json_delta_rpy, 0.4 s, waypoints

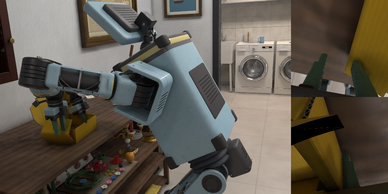R 543 -112 818, -37 -5 -93, 11 -99 1, 11. L 489 173 892, 1 -9 -100, 11 -99 9, 41. Base. Camera -366 1176 1344, 39 -89 -25, -92 -39 -5

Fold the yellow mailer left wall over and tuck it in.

{"right": {"position": {"x": -6.5, "y": 0.4, "z": -21.1}, "rotation": {"roll": -0.8, "pitch": 5.4, "yaw": -0.7}, "grip": 0.08}, "left": {"position": {"x": 10.9, "y": -59.5, "z": 11.2}, "rotation": {"roll": 4.1, "pitch": 7.4, "yaw": -0.4}, "grip": 0.59}}
